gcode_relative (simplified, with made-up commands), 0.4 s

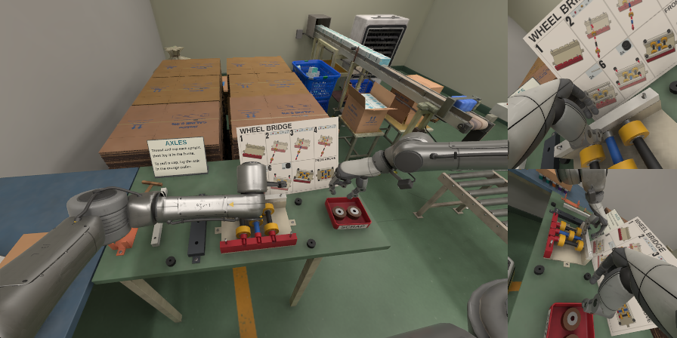R 501 -375 151, 0 0 -100, 56 83 0, 19, tips 15 26 134, 16 76 135, 7 47 80, -10 43 71. L 600 -97 86, 0 0 -100, -100 4 0, 28, tips 15 -27 134, 25 -71 136, 7 -72 135, -11 -46 62. Base. Camera 137 -18 665, 71 -13 -69, -18 -98 0

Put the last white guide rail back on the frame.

T1 G91 G1 X0.0 Y0.4 Z0.1 A0.0 B0.0 C0.0 S19.2
T2 G91 G1 X6.3 Y74.9 Z24.2 A0.0 B0.3 C-18.3 S34.8
T2 M100 (thumb) 0.4 -2.4 0.2
T2 M100 (ring) 0.1 0.8 4.9
